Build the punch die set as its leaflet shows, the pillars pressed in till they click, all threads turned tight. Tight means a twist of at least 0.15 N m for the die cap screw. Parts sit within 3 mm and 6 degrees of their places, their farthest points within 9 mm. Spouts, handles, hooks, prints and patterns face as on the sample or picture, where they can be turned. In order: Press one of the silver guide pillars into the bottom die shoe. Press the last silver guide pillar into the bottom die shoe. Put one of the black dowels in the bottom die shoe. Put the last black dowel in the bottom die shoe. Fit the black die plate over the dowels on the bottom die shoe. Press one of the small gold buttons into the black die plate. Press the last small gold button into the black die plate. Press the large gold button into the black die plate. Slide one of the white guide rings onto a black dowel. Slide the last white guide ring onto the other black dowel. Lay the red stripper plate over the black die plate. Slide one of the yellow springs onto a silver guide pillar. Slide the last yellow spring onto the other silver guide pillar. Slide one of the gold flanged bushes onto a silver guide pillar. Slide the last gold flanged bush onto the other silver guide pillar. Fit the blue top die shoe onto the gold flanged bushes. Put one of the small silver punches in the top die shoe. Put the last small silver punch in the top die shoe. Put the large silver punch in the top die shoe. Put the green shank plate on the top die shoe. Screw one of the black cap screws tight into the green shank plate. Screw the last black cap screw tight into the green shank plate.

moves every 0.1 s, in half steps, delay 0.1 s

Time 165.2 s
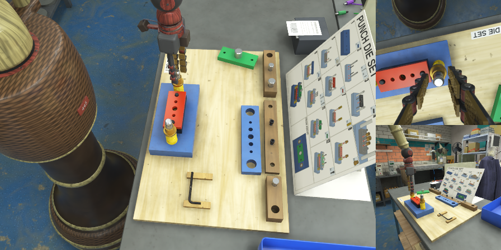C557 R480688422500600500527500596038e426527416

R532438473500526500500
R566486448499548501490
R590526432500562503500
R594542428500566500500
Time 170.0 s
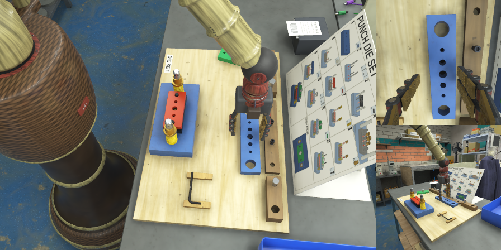C557 R532711380500600500600500492072e460564393

R509490498501500499460
R507510499500500500460
R504512499
R501504499
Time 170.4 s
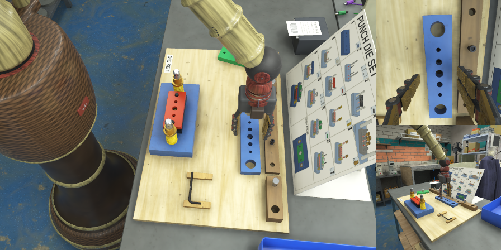C557 R534712380499600500600501492070e461566393

R499496499500500497460
R496494498501500499464
hold
R496498498500500500500
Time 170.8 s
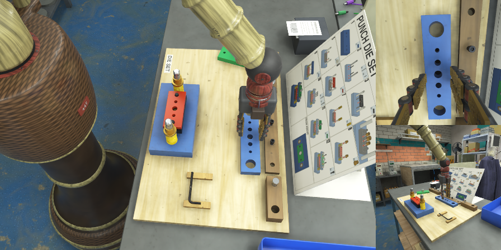C557 R534711380500600500600500492038e461566392

R499498499
hold
hold
hold
R496508498
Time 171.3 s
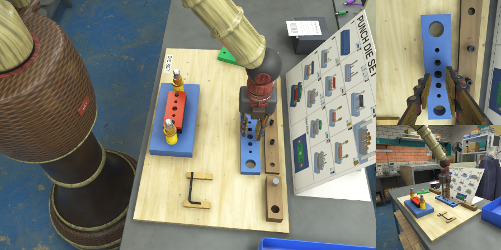C557 R534712380500600500600500492028e461566392

R496522498
R494526500
R494520500
R492522500
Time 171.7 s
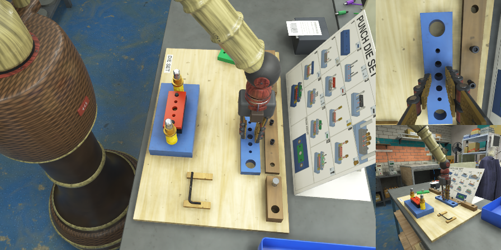C557 R534715379500600500600500492028e462569392

R490530501
R483530502
R474532502
R467532503
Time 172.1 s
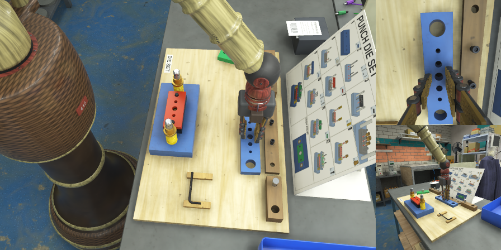C557 R533715379500600500600500492028e462569392

R463530504
R464530503
R467530503
hold
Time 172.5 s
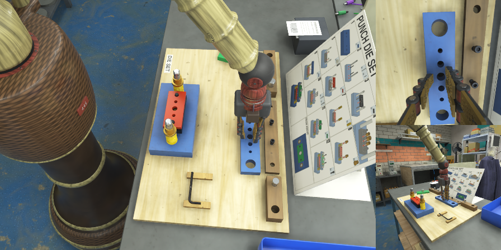C557 R532715380503600500600497492028e461567392

hold
R482512501
R489494499
R494470500
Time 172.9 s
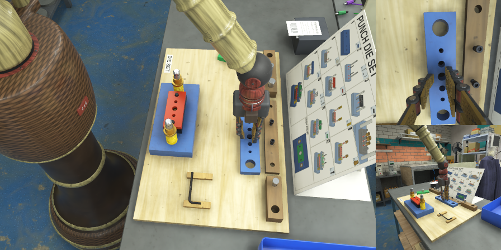C557 R531715380502600500600498492027e461566392

R497452500500500503540
R496468501500500500540
R493502501500500500540
R496514498501500501540
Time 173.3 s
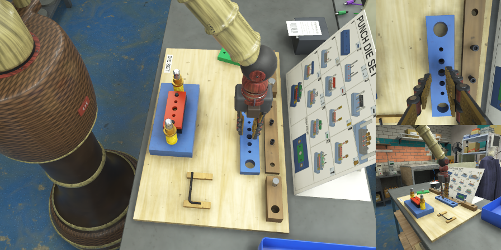C557 R531710380501600500600499492028e459563393

R500504497501500501540
R499498499500500500540
hold
hold
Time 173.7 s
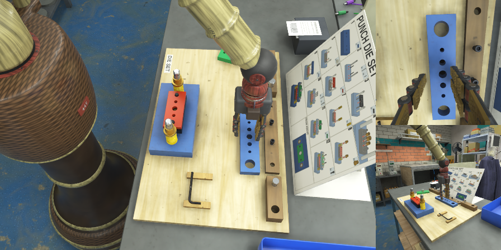C557 R531712380500600500600500492057e460564392

hold
hold
hold
R503486497
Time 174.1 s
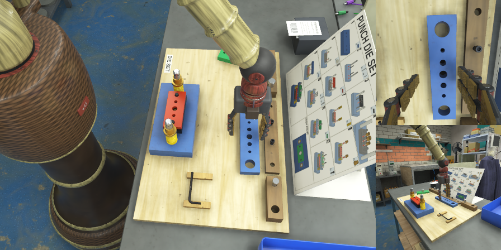C557 R531712380500600500600500492075e460564392

R507480496500500500488
R510490496
R507510499
R504510499
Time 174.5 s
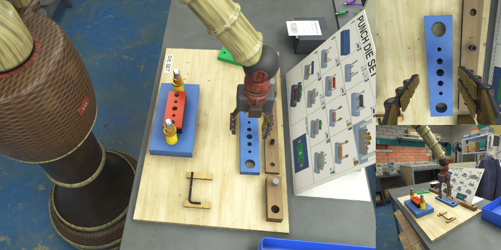C557 R533710379500600500600500492074e461565392

R501502499
hold
hold
hold
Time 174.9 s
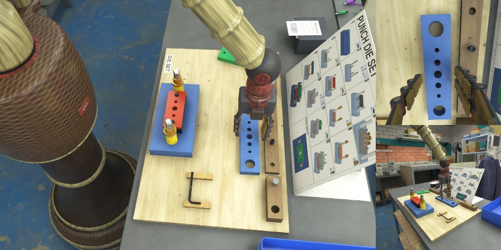C557 R534712379500600500600500492063e461565392

hold
hold
R499510499
R497522500
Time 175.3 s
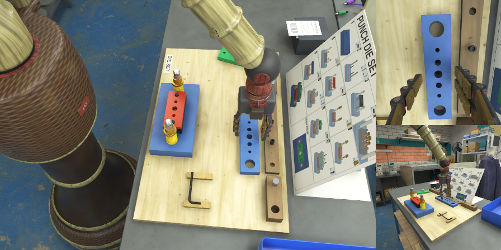C557 R534712379500600500600500492063e461566392

R496528498
R499526499500500500481
R499520499
R497510500
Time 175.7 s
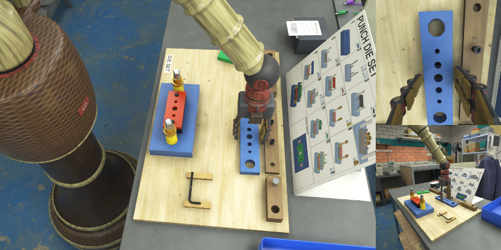C557 R534718379499600500600501492063e463571392

hold
hold
hold
hold
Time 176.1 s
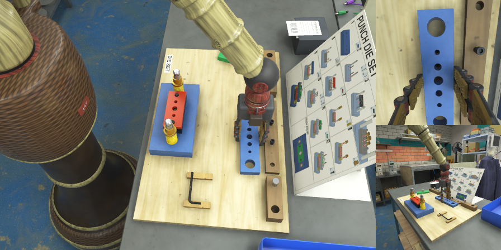C557 R533719380500600500600500492056e463571392

hold
hold
hold
hold
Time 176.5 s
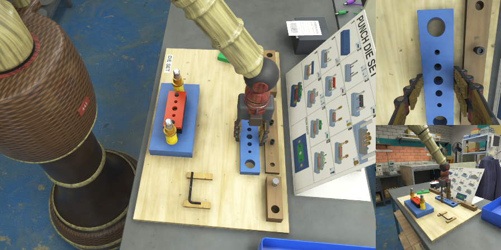C557 R533719380500600500600500492055e463571392

R497484497
R497468497
R499442499
R496414501
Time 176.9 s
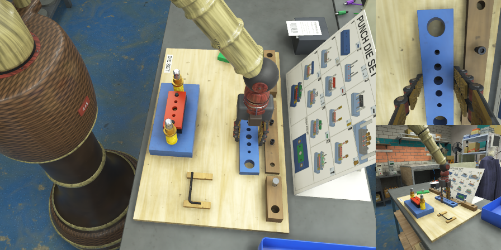C557 R533718379499600500600501492055e462568392

R471390510
R441394518
R417410527
R404430531500502500500
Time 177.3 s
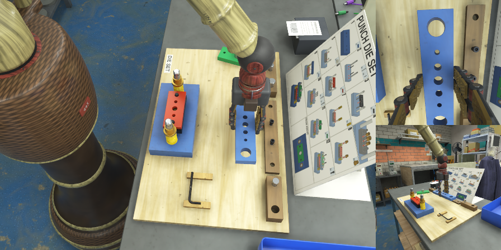C557 R525700382501600500600499492055e451549395

R401438534
R401438534
R401436534
R399436532501502501500
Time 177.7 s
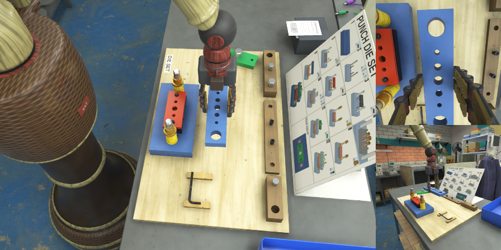C557 R504689390501600499600499491055e436534400

R401438531
R407446531
R421460526
R437480520
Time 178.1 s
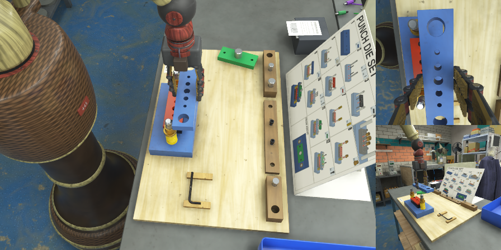C557 R484679397501600500600499490055e421522404

R464498511
R487508504
R499502499e510520499
R499492499e503514500
